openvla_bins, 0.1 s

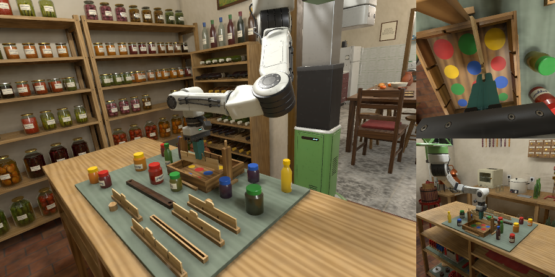R -32 66 903, 12 96 26, -73 27 -63, 3. Base. Camera 430, -9 -95 -29

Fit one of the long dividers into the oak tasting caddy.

128 129 129 128 128 128 0 128 128 128
